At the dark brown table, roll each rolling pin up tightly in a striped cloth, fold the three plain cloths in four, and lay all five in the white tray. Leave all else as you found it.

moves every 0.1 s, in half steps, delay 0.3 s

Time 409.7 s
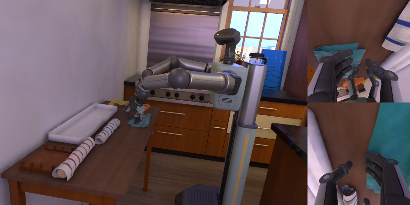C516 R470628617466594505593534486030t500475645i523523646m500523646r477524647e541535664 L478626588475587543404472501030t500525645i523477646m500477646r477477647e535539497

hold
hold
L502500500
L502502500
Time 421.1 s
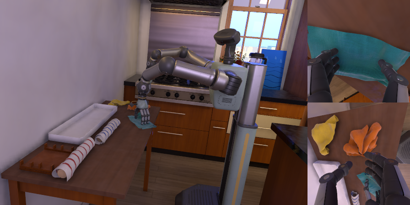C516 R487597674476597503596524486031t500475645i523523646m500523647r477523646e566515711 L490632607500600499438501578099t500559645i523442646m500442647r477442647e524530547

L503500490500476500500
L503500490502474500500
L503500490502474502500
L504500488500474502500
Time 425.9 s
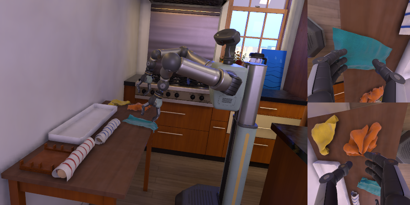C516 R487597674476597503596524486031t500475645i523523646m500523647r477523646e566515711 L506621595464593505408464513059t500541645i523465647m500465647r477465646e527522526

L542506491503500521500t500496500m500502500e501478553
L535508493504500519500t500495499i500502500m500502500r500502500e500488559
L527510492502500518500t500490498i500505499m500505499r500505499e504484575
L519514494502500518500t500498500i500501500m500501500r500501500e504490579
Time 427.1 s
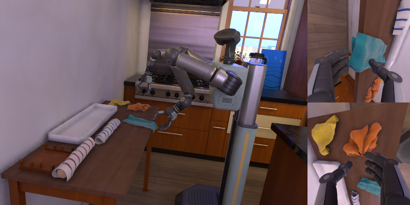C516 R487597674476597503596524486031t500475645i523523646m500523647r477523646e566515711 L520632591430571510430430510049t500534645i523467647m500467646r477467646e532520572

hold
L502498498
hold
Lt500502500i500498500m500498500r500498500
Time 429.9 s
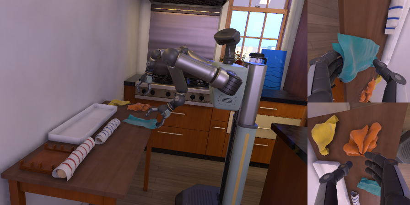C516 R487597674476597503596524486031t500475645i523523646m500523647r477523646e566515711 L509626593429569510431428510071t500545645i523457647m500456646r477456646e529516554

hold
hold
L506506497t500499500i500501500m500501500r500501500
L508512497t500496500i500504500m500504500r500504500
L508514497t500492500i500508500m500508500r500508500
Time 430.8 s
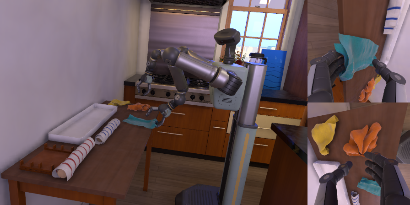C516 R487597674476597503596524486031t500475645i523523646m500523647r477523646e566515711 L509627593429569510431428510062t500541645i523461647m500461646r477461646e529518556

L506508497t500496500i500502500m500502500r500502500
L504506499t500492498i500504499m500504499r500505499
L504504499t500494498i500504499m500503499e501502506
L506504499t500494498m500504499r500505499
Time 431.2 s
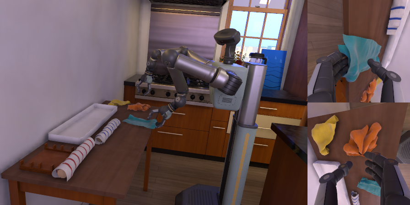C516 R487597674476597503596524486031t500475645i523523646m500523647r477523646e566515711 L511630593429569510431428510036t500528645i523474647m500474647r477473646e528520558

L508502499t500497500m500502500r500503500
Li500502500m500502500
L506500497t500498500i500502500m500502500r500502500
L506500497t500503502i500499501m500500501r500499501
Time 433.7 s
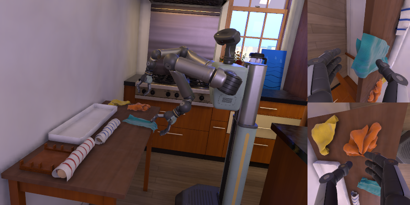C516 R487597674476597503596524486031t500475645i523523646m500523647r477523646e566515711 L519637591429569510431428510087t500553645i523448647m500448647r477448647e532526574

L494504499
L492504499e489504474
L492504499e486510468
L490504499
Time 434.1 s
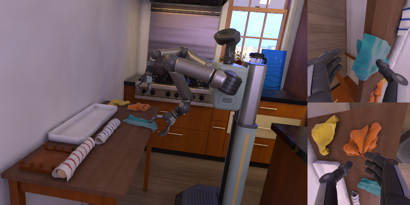C516 R487597674476597503596524486031t500475645i523523646m500523647r477523646e566515711 L517639592429569510431428510087t500553645i523448647m500448647r477448647e531527573

L484502500
L475500503
L469500504e485502446
L467498504e481510429
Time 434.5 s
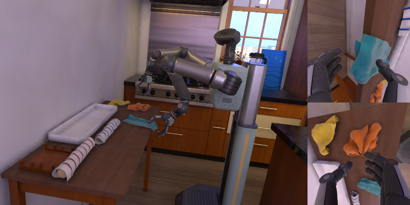C516 R487597674476597503596524486031t500475645i523523646m500523647r477523646e566515711 L515640592429569510431428510087t500553645i523448647m500448647r477448647e529528567

L467494502e485512433
L476484501e491504446
L492478501e495498461
L500474500e499492476
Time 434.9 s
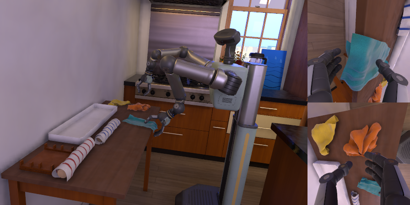C516 R487597674476597503596524486031t500475645i523523646m500523647r477523646e566515711 L507640593429570510431428510087t500553645i523448647m500448647r477448647e525529555

L506474499e502488488
L512476498e504484501
L515476496
L514476498
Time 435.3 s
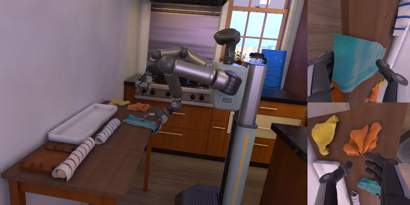C516 R487597674476597503596524486031t500475645i523523646m500523647r477523646e566515711 L505636593429570510431428510087t500553645i523448647m500448647r477448647e525527550

L510474497
L506482499
L502494498
hold
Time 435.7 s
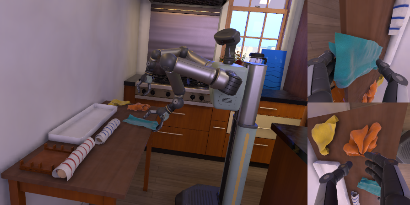C516 R487597674476597503596524486031t500475645i523523646m500523647r477523646e566515711 L507631593429570510431428510087t500553645i523448647m500448647r477448647e526523551

hold
hold
L502510498
L502522498
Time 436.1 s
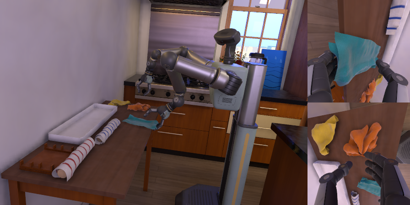C516 R487597674476597503596524486031t500475645i523523646m500523647r477523646e566515711 L507629593429570510431428510087t500553645i523448647m500448647r477448647e526523551

L499526496
L495524491
L494520485
L492512481
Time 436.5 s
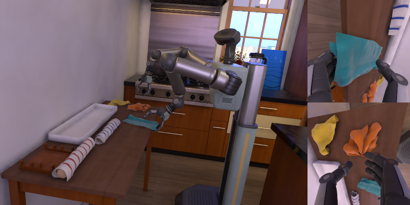C516 R487597674476597503596524486031t500475645i523523646m500523647r477523646e566515711 L507633593429570510431428510087t500553645i523448647m500448647r477448647e525526551

L494500481
L498490486e498502467
L507480491
L513474494
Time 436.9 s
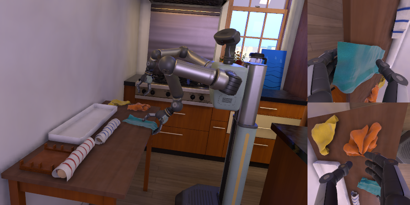C516 R487597674476597503596524486031t500475645i523523646m500523647r477523646e566515711 L505636589429570510431428510087t500553645i523448647m500448647r477448647e525528546

L513470496
L508472499
L504482501
hold
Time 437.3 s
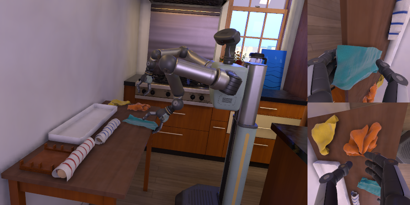C516 R487597674476597503596524486031t500475645i523523646m500523647r477523646e566515711 L507632588429570510431428510087t500553645i523448647m500448647r477448647e525525544

hold
L504498499t500496500i500500499m500501500r500501500
Lt500493500i500504500m500504500r500504500
L506496499t500490500i500507500m500508500r500508500
L506496497t500490500i500510500m500511500r500510500
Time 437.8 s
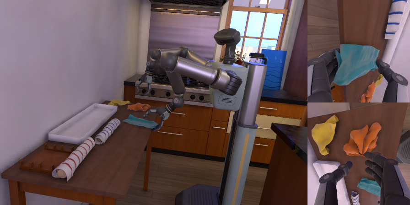C516 R487597674476597503596524486031t500475645i523523646m500523647r477523646e566515711 L507629588429570510431428510087t500553645i523448647m500448647r477448647e526524544

L506498497i500512500m500511500r500511500
L506498499t500495500i500512500m500511500r500511500
L508498499t500496500i500512500m500512500r500512500
L508498499t500494500i500499500m500499500r500512500
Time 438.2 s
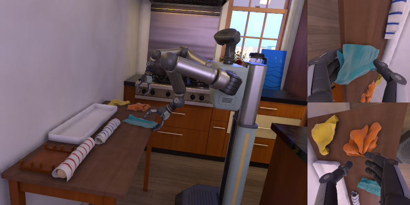C516 R487597674476597503596524486031t500475645i523523646m500523647r477523646e566515711 L507629588429570510431428510069t500544645i523456647m500457647r477456647e526523544

L506500499t500492500r500498500
L504502499t500489500
L506502499t500488500
Lt500499500i500502500m500502500r500504500
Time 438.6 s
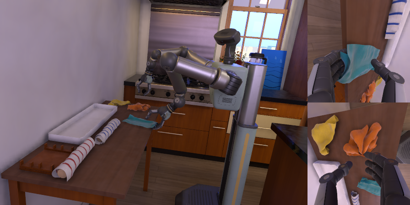C516 R487597674476597503596524486031t500475645i523523646m500523647r477523646e566515711 L509629588429570510431428510057t500539645i523464647m500464647r477467647e526523545

L508502497t500497498i500506499m500506499r500509499
L508502497t500497500i500503500m500503500r500503500
L506502499t500495500i500505500m500505500r500503500
L506504499i500506500m500506500r500504500
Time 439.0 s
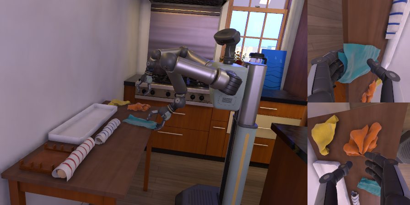C516 R487597674476597503596524486031t500475645i523523646m500523647r477523646e566515711 L509629588429570510431428510051t500530645i523461647m500461647r477465647e526524547

L506504499t500497500i500510500m500510500r500505500
L508502499i500511500m500511500r500506500
L508502499i500505500m500505500r500506500e502498512
L508502499i500505500m500505500e505490521
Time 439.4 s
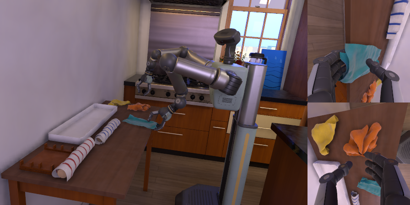C516 R487597674476597503596524486031t500475645i523523646m500523647r477523646e566515711 L510631588429570510431428510041t500526645i523467647m500467647r477470647e525525548

L506500499t500494498i500501499m500502499r500502499e506488517
L506500497t500499500i500501500m500501500r500501500e504490513
Li500501500m500501500e503494506
L502500498
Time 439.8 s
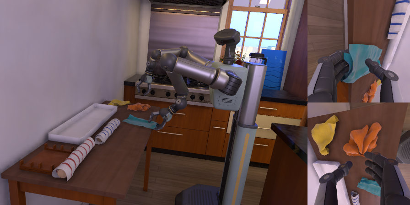C516 R487597674476597503596524486031t500475645i523523646m500523647r477523646e566515711 L511631588429569510431428510032t500525645i523476647m500476647r477476647e526523552

hold
hold
L504500499t500499500i500501500m500501500r500502500
L506502499t500495500i500505500m500505500r500505500
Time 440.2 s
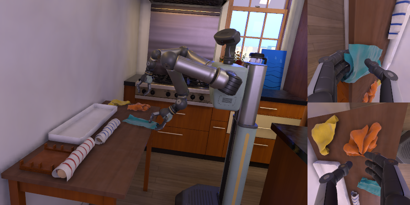C516 R487597674476597503596524486031t500475645i523523646m500523647r477523646e566515711 L511631587429570510431428510029t500524645i523477646m500477646r477477647e527523553

L508502499r500505500
L508500499i500505500m500505500r500505500
L508502497t500496500i500505500m500505500r500506500
L506504497t500496500i500505500m500505500r500505500
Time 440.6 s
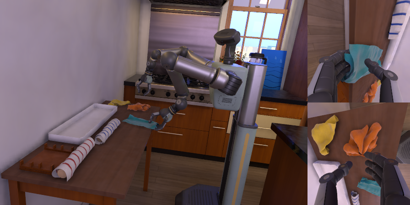C516 R487597674476597503596524486031t500475645i523523646m500523647r477523646e566515711 L512632587429570510431428510025t500522645i523479646m500479647r477479647e527523554

L506502499t500496500i500505500m500505500r500506500
L508502499t500496500i500505500m500505500r500506500
Lt500496500i500505500m500505500r500506500
L506500497t500496500i500505500m500505500r500506500
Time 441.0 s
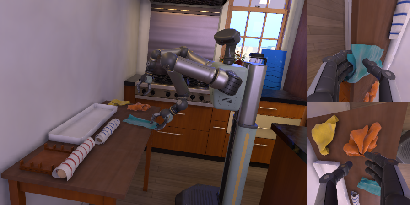C516 R487597674476597503596524486031t500475645i523523646m500523647r477523646e566515711 L513633587429569510431428510015t500517645i523485646m500485647r477485647e527524556

L506500497t500496500i500505500m500505500r500506500
L506502499t500496500i500505500m500505500r500506500
L504500499t500496500i500505500m500505500r500506499
Lt500496500i500505500m500505500r500506499
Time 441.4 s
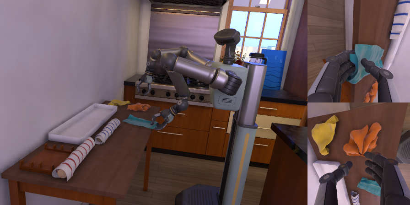C516 R487597674476597503596524486031t500475645i523523646m500523647r477523646e566515711 L514633587429570510431428510005t500513645i523490647m500490647r477492647e527525557

L502496498t500495500i500505500m500506500
Lt500494500i500505500m500507499
Lt500497499i500501500m500504499r500501500
Lt500492497i500503499m500507497r500503499
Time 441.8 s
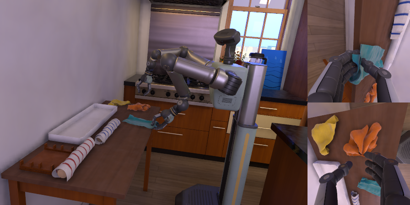C516 R487597674476597503596524486031t500475645i523523646m500523647r477523646e566515711 L514633587429570510431428510000t500511646i523496647m500493648r477498647e527525557

Lt500487494i500505498m500510496r500505498
L502496498t500485493i500506497m500511495r500506497
L502486498
L500476500500500498500
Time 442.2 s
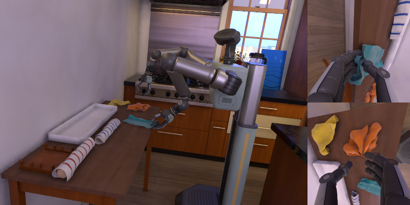C516 R487597674476597503596524486031t500475645i523523646m500523647r477523646e566515711 L514633587429570510431428510000t500511646i523498647m500493649r477500646e527525557

L496470501499500496500
L494468501499500494500r500501500
L490468503499502492500
L485466504495502489500
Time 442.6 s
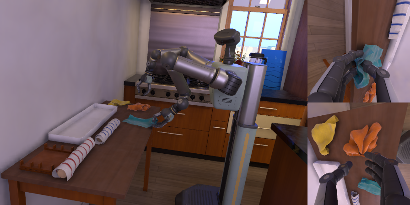C516 R487597674476597503596524486031t500475645i523523646m500523647r477523646e566515711 L513630587430570510430429510000t500509646i523502645m500492649r477504644e527520553

L479462505494504487500
L477462507494506485500
L475468509494506483500
L474472511494506483500e514480457
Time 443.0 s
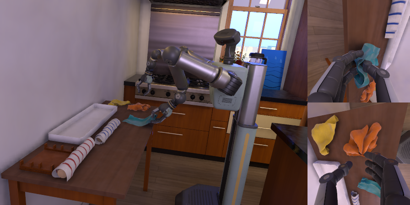C516 R487597674476597503596524486031t500475645i523523646m500523647r477523646e566515711 L511623588435576509425435513000t500509646i523502645m500492649r477504645e529512539

L474478511494506483500
L474480511494508483500
L472482510494508483500
L470484512494506483500
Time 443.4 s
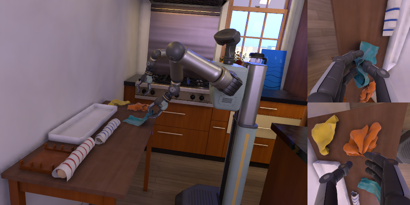C516 R487597674476597503596524486031t500475645i523523646m500523647r477523646e566515711 L505616590445583508419445519000t500509646i523503645m500492649r477504645e532508530

L470488512494506483500
L468490512494508483500
L468492514494508483500
L472494512496506485500
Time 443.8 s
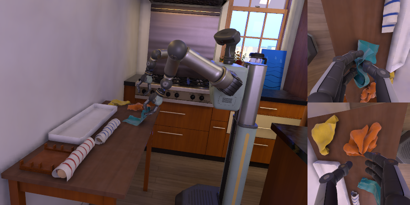C516 R487597674476597503596524486031t500475645i523523646m500523647r477523646e566515711 L498613593458590506413458526000t500509646i523503645m500492649r477504645e533507527

L485496506497504492500
L498498502
hold
hold
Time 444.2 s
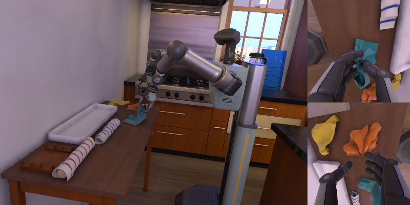C516 R487597674476597503596524486031t500475645i523523646m500523647r477523646e566515711 L492612596469595505410469532000t500509646i523503645m500492649r477504645e532508530

hold
L485504506497504492500
L468508516496508483500
L463510519494510481500
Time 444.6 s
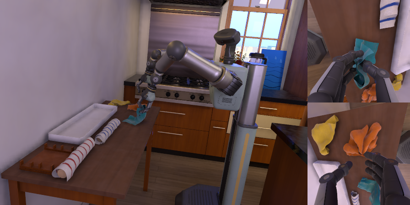C516 R487597674476597503596524486031t500475645i523523646m500523647r477523646e566515711 L492612596469595504410470532000t500509646i523503645m500492649r477504645e532508530

L465510518494510483500
L470510516496508483500e491516551
L472510514498508484500
L474512513498508486500
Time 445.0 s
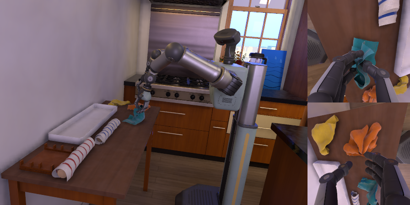C516 R487597674476597503596524486031t500475645i523523646m500523647r477523646e566515711 L486614600481598503410481539000t500509645i523503645m500492649r477504645e530512538

L476518513498508488500
L476518511497506490500
L479518509498506488500
L481518508497506490500e493548552
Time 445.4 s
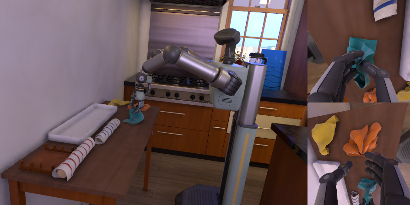C516 R487597674476597503596524486031t500475645i523523646m500523647r477523646e566515711 L479617603493600501411493544000t500509645i523503645m500492649r477504645e528516549

L483520508499504492500
L485522506499502492500
L487520504499502492500
L490520503499502494500e504548549
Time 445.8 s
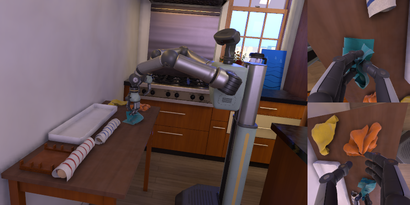C516 R487597674476597503596524486031t500475645i523523646m500523647r477523646e566515711 L474622606502600499412502548000t500509645i523503645m500492649r477504645e527524559

L490518503499502496500e506552549
L496510501500502498500
hold
L504498497500500500500
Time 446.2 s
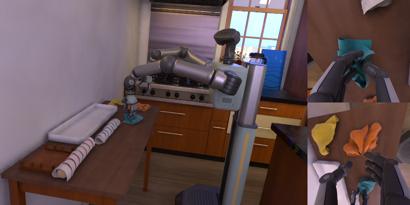C516 R487597674476597503596524486031t500475645i523523646m500523647r477523646e566515711 L471626607508600499414507550000t500509645i523503645m500492649r477504645e528533569

L504498497
hold
L503500496
L501504494
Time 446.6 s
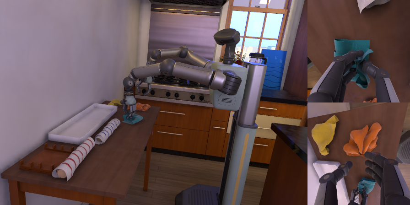C516 R487597674476597503596524486031t500475645i523523646m500523647r477523646e566515711 L470627608508600498414508550000t500509645i523503645m500492649r477505645e528534570

L499508492
L501508492
L501508492
hold
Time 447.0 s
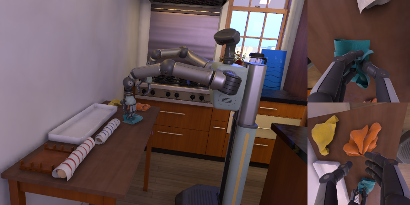C516 R487597674476597503596524486031t500475645i523523646m500523647r477523646e566515711 L470628607508600498414508550000t500509645i523503645m500492649r477505645e528535570

hold
L504498497
hold
Lt500488494m500512495
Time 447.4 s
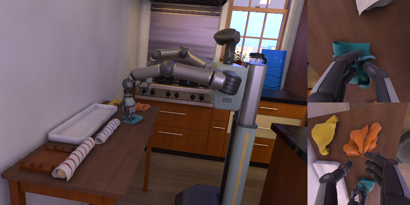C516 R487597674476597503596524486031t500475645i523523646m500523647r477523646e566515711 L469629607508600498414508550000t500509645i523503645m500492649r477505645e528536570

L500500498502500502500t500497497i500493502m500504497r500492502
L498502500501500504500t500513499i500483502m500488498r500480502
L500500500t500524500i500470502m500483498r500467502
L500498500501500504500t500525501i500475501m500483499r500474501
L498496502501500506500i500481500m500483499r500481500
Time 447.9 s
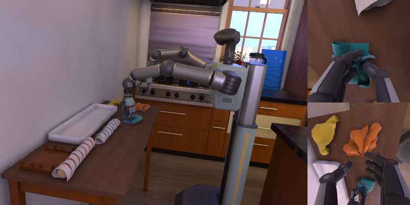C516 R487597674476597503596524486031t500475645i523523646m500523647r477523646e566515711 L469630607507600499414506550001t500510644i523497646m500491648r477498646e528536569

L496496501501500506500t500509500i500489500m500489500r500490500
L496496501501500506500r500494500
L496496501501500508500
L494494503501500508500m500499500
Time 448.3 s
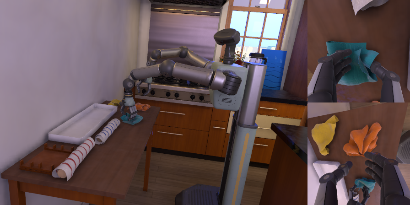C516 R487597674476597503596524486031t500475645i523523646m500523647r477523646e566515711 L467629608503600499414503551044t500533645i523471647m500471646r477471647e528535568

L493494505503500508500
L491494507503500510500
L487494506501500510500
L485496506501500510500
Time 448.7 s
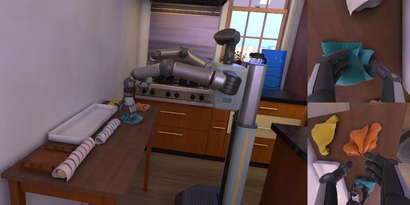C516 R487597674476597503596524486031t500475645i523523646m500523647r477523646e566515711 L465629609497600500414498551048t500534645i523468647m500468647r477468647e527534566

L487496508503500508500
L487496508503500508500
L485494508501500510500
L487490506501500510500e501512508
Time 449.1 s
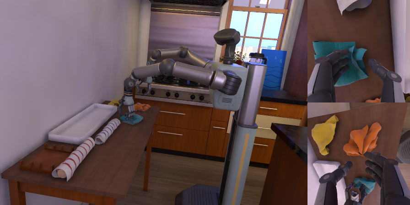C516 R487597674476597503596524486031t500475645i523523646m500523647r477523646e566515711 L462628612490600501414491551048t500534645i523468647m500468647r477468647e527533566

L489482505501498510500e500506502
L494474503503500508500e499494494
L498462502503500508500
L504448497501500510500
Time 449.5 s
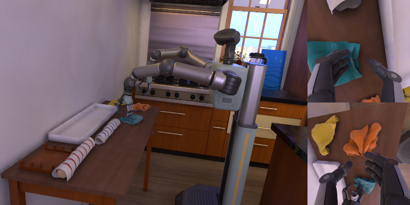C516 R487597674476597503596524486031t500475645i523523646m500523647r477523646e566515711 L458626614483599502415484550048t500534645i523468647m500468647r477468647e527534566

L511438493501500510500
L517432490503500508500
L522434487501500508500
L515458490
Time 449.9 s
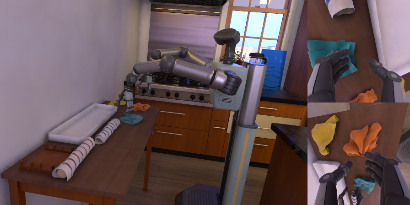C516 R487597674476597503596524486031t500475645i523523646m500523647r477523646e566515711 L458616614476597503416478550048t500534645i523468647m500468647r477468647e527526560

hold
L502500500
hold
B501501500
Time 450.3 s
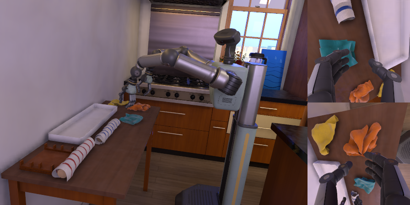C516 R488597674476597503596524486031t500475645i523523646m500523647r477523646e566515711 L461607612473596503417475550048t500534645i523468647m500468647r477468647e528519554

B507501500
L503498496502500500500 B518500501
B530500501
B536501501
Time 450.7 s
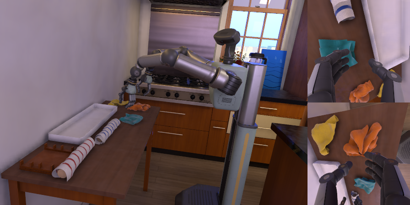C516 R487597674476597503596524486031t500475645i523523646m500523647r477523646e565515711 L460607612473596503417475550048t500534645i523468647m500468647r477468647e527519555

B535501501
B527500501
B516500501
hold
